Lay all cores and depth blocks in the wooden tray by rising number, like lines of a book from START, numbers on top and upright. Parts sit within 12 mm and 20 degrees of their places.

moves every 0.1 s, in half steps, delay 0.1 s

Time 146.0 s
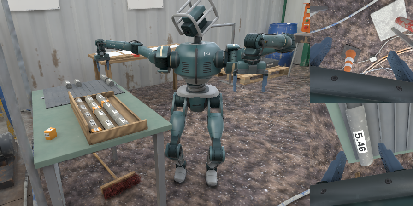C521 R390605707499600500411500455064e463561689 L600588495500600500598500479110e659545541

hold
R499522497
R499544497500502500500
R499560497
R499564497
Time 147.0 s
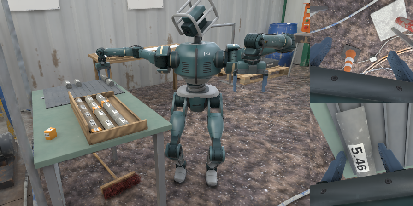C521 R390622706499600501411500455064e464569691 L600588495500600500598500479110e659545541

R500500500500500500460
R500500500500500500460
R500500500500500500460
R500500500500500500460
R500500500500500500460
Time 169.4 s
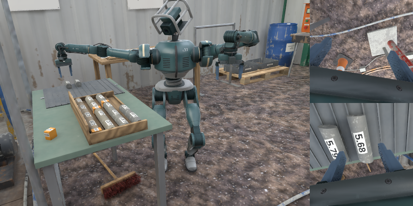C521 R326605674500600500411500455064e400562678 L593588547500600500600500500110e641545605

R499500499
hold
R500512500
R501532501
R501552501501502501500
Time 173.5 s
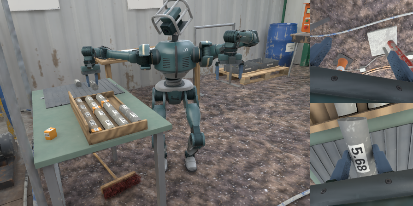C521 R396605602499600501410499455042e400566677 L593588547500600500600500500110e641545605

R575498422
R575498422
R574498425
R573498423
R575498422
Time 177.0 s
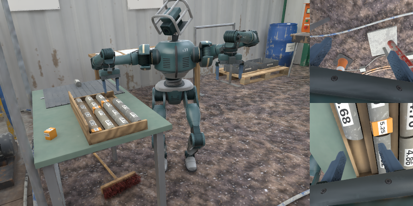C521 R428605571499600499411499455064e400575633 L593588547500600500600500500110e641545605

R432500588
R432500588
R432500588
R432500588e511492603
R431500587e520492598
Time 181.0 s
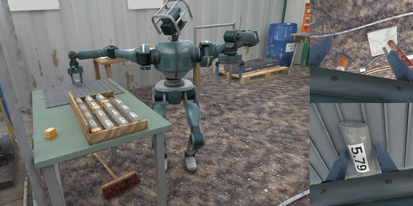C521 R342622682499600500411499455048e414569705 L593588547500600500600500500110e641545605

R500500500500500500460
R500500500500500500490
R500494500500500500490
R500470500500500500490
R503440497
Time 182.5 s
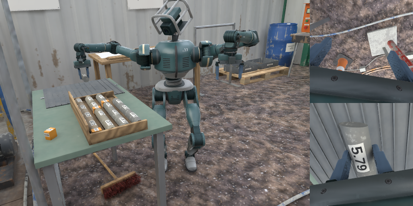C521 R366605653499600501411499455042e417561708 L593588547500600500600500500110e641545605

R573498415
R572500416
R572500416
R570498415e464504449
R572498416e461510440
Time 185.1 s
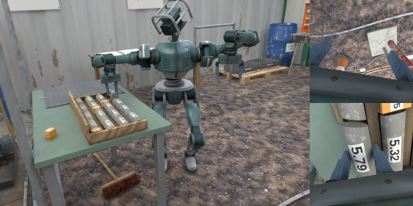C521 R428616580499600500411499455042e397575646 L593588547500600500600500500110e641545605

R504524493
R503516497500500500510
hold
hold
hold
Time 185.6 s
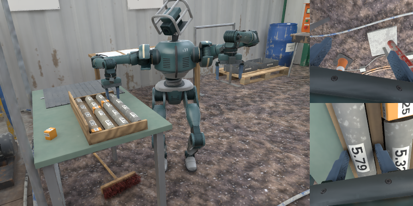C521 R429621579499600500411499455052e397576646 L593588547500600500600500500110e641545605

R500496500
R500474500
R500446500
R500420500
R496408499500504500512
R470422495500528500500
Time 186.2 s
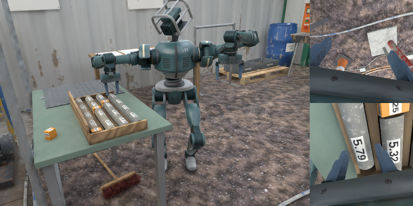C521 R429611579499600500411499455052e397575644 L593588547500600500600500500110e641545605

R442446492500554500500
R422474492500572500500
R412492490500580500500
R408502489500584500500
R410502488500584503500
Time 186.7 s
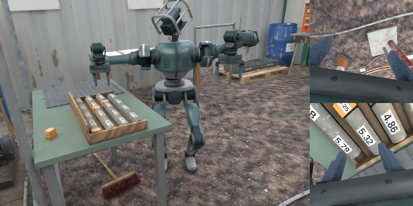C521 R413598577500600500400500504064e397574644 L593588547500600500600500500110e641545605

R410500488500584503500
R410500488500584500500e499498490
R408500489500584500500e502498484
R408500489500584503500e503500475
R410502488500584503500e505500468
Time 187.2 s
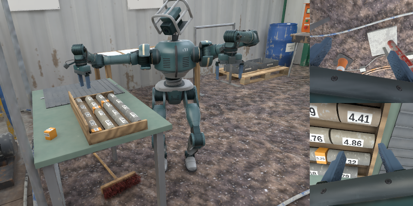C521 R389598574501600500433501574064e397574642 L593588547500600500600500500110e641544605

R410500488500584503500e508498459
R408500486500584503500e513494448
R411500486501582501500e519486437 Le499498501
R421500488500572503500
R434498489500562503500
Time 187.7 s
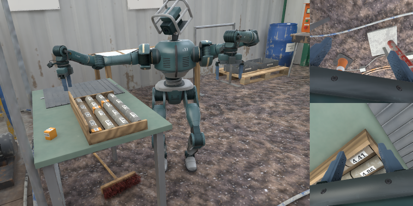C521 R364598571502600500506499600064e401572629 L593588547500600500600500500110e641544605

R456498492500540503500
hold
R494500497500502503500
R499500499
hold
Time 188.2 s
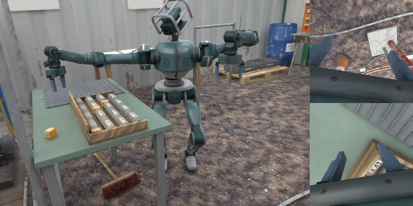C521 R355599570501600500536499593064e405567620 L593588547500600500600500500110e641544605

B503501500
B511502500
B521504500
B531507500
B541509500
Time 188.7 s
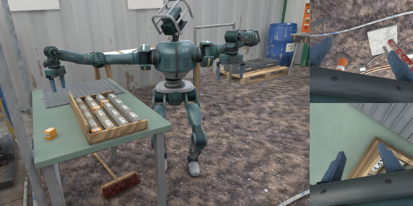C521 R355598565500600500536500593064e406567615 L594588543500600499600500500110e641544601

B549511500
B555512500
B560513500
B563514500
B565515499
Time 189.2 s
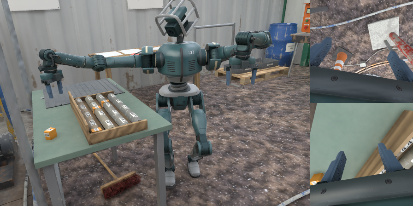C521 R361598538500600500536500593064e412567588 L599588516500600499600500500110e647544574

B566515499
B565514500
B562513500
B558512500
B553512500
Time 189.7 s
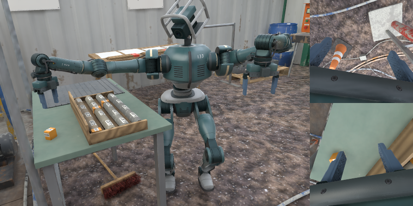C521 R369599503500600500536499593064e419567553 L607588480500600500600500500110e655544538

B545510500
B537508500
B527506500
B518504500
B508502500
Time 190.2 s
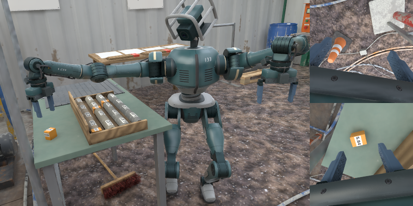C521 R374599480500600501536499593064e424567530 L612588457500600500600500499110e659544515

hold
hold
hold
hold
R500530500
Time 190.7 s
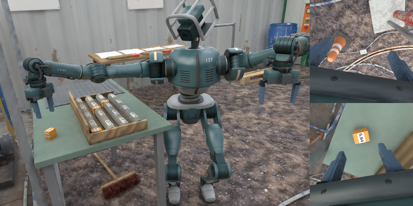C521 R374598478500600500536500593064e425567528 L612588456500600500600500499110e660544513

R499562501
R496584501
R499588501
R499576501
R499556501499498499460
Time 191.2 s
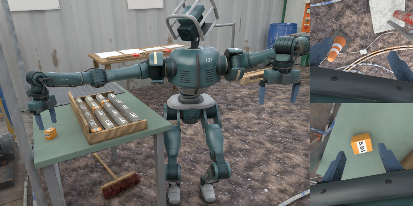C521 R374612478500600501536499593064e422576533 L612588455500600500600500499110e660544513

R500530500499498499460
R501510499500500500460
R500500500500500500460
R500500500500500500460
R500500500500500500490
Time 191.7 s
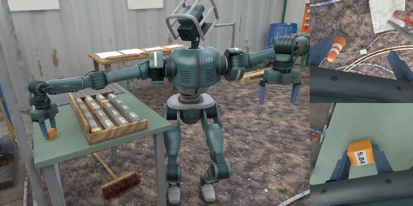C521 R374622478501600500535500594042e421579535 L612588455500600500600500499110e660544513

R500494500500500500490
R500472500500500500490
R500446500
R501420499
R500404500500500503500
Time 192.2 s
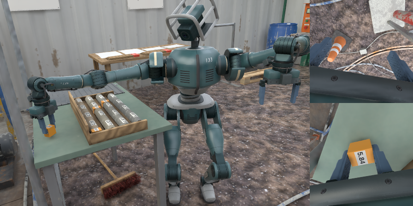C521 R374617478501600500536500593041e422576534 L612588455500600500600500499110e660544513

R503400506496494507500
R507408513491486514500
R517442528491470517500
R528476543496456516500
R536492551498446516500
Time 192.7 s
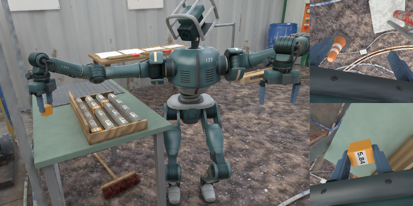C521 R376593481492600494524507597041e420571539 L612588455500600500600500499110e660544513

R546496564501436516500
R557500578506424514500
R563502584511418511500
R564502586517416509500
R564502586518418507500
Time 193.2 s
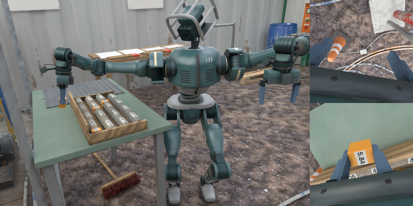C521 R388592499482598489462503592041e416568572 L612588455500600500600500499110e660544513

R563502584518418507500
R563502584518416507500e539464597
R563502584520418506500e546464595
R564510586521418499500e551464587
R563520584521420490500e550482577
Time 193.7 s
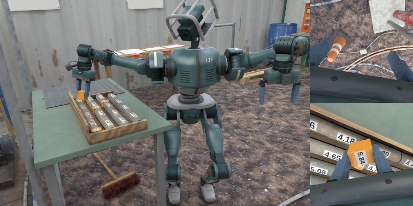C521 R405592522480598492409485540041e425560598 L612588455500600500600500499110e660544513

R561534580520424486500
R560546576516426485500
R554548567512434483500
R545544557509446483500
R528528534506466489500
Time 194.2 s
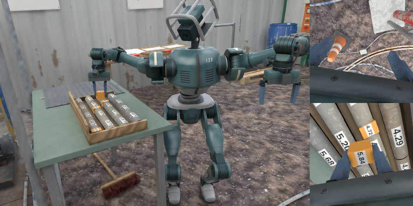C521 R421602543494600498405493470041e438561617 L612588455500600500600500499110e660544513

hold
R501500501501498499500
hold
B499500500
B493499500
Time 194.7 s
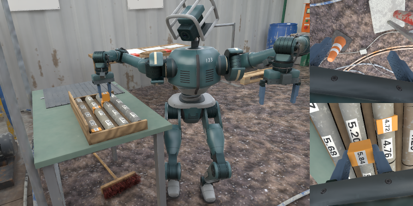C521 R425605547499600500410499456041e441563620 L612588455500600500600500499110e660544513

B481498500
B466497500
B453497500
B445496500
B442495500
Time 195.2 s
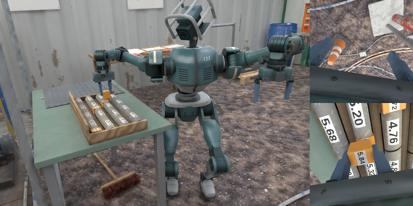C521 R424605560499600501410499456041e440562633 L611588468500600500600500499110e659544526

B442495500
B446496501
B455496501
B466497500
B480498500
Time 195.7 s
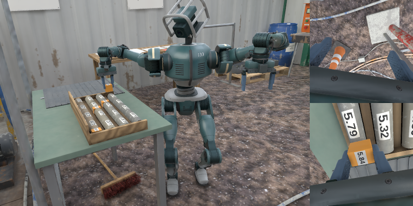C521 R421605590499600500410499456041e438563662 L609588499500600499600500500110e657544556

R500500497
hold
hold
hold
hold
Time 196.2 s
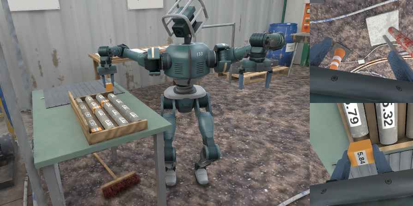C521 R421605595499600500410499456041e437563667 L609588503500600500600500500110e656544561

hold
R499508501
R497518503
R497538503
R499556501
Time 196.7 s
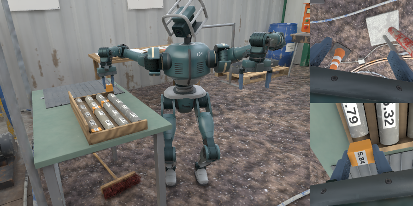C521 R420608595499600500410499456041e437563668 L609588503500600500600500500110e656544561

R500556500
R500542500
R500526500
R500516500499500499511
hold
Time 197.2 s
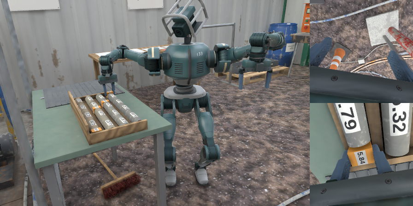C521 R420620595499600500410499456041e438564668 L609588503500600500600500500110e656544561

R500500500500500500500
R500500500
hold
hold
R500494500e500508503
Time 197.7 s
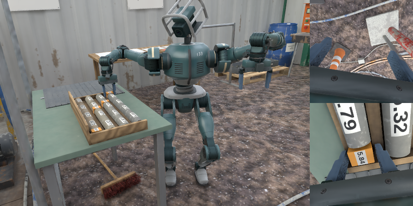C521 R420620595499600500410499456052e438564668 L609588503500600500600500500110e656544561

R500470500
R500440500500500500540
R501412499500500500540
R510398496500500500540e490482487
R534404489500500500540e486482483
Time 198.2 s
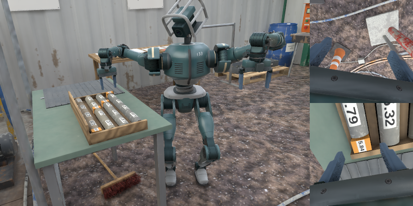C521 R421605595499600500410499456074e438563668 L609588503500600500600500500110e656544561

R561422480e481480474
R584450469
R598472463501500499500
R605484462
R604488463e470458443
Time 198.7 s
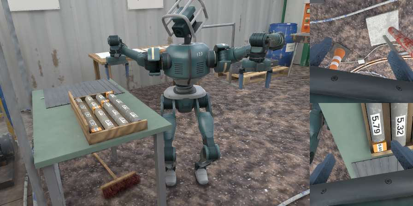C521 R441590588499600500410499456110e432557661 L609588503500600500600500500110e656544561

R591492470e484446446
R571494475e485458453
R541498485500500497500e489480469
hold
hold
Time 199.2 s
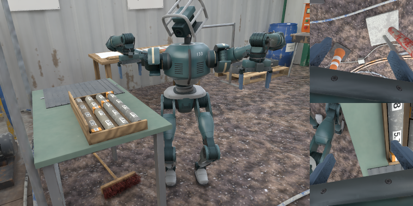C521 R459588581500600500410500456110e427547648 L609588503500600500600500500110e656544561

hold
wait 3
R500500497
hold
hold
hold
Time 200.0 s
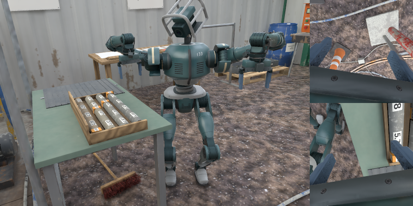C521 R459588581500600500410500456110e427547648 L609588503500600500600500500110e656544561

hold
hold
hold
hold
hold
